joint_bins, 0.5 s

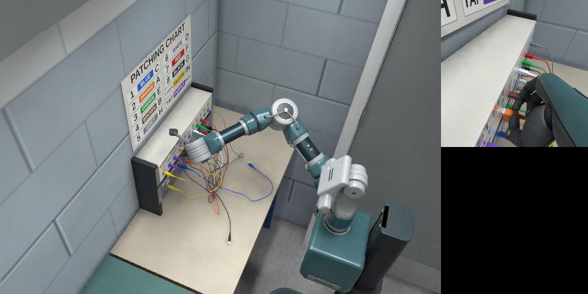R joints 123 25 -119 88 -104 99 -27, 646 -170 211, 49 -5 -87, -1 -100 5, 0, tips 16 36 107, 19 56 109, 6 45 63, -10 43 56, -22 42 51. Torso joints 549. Base. Camera 145 774 1345, 25 -65 -72, -92 -39 4

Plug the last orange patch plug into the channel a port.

126 125 128 122 128 127 126 1 128 128 128 128 128 128 128 128 128 128 128 128 128 128 128 128 128 128 128
